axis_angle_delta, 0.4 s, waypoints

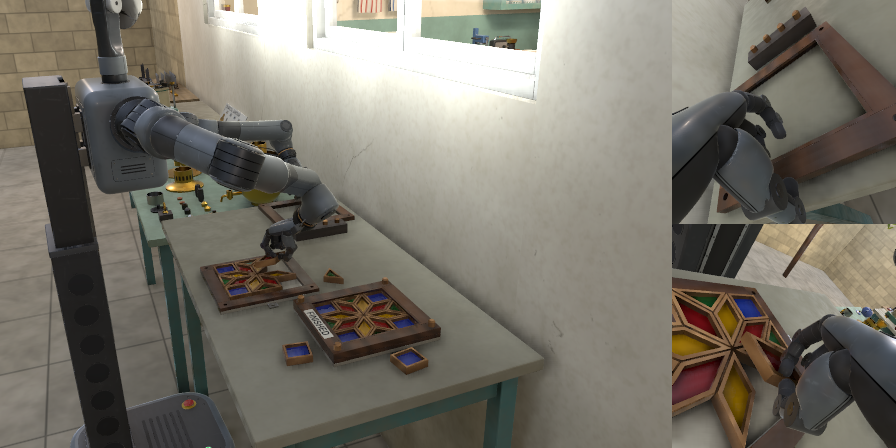R 371 -212 869, -7 13 -99, -48 86 15, 0, tips 17 40 107, 25 57 108, 6 44 66, -13 42 59. L 628 294 848, 1 -2 -100, -14 99 -2, 28, tips 17 -16 108, 27 -77 109, 6 -44 75, -13 -40 67. Base. Camera -137 -1606 1547, 41 84 -37, 90 -44 -2

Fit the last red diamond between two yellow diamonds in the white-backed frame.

right position: 0.7 0.0 -1.4; rotation: 0.78 0.53 0.33 2.5; thumb: 0.1 0.2 -0.1; index: 0.0 -0.2 -0.1; middle: 0.0 0.0 0.0; ring: 0.0 0.0 0.0
left position: 0.0 0.0 0.0; gripper: 2.7; thumb: 0.0 0.0 0.0; index: 0.0 0.0 0.0; middle: 0.0 0.0 0.0; ring: 0.0 0.0 0.0
